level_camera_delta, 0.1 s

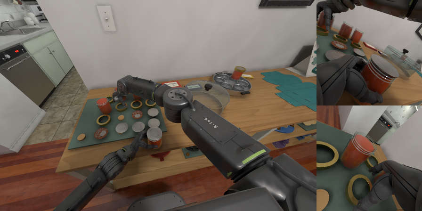R -242 467 484, 0 100 0, -83 0 56, 81, tips 13 -9 104, 20 88 105, 5 88 105, -8 34 55, -18 33 50. L -19 472 246, 94 29 19, 19 0 -98, 63, tips 13 -1 104, 17 -77 105, 4 -77 105, -11 -77 103, -24 -73 92. Base. Head -11 45. Camera 1281, 0 71 71, 100 0 0

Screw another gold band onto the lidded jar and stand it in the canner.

R501524501t500501500i500500500m500500500r500500500l500500500 L500500500500500500485t501464494i499520499m501510500r500505500l500500500
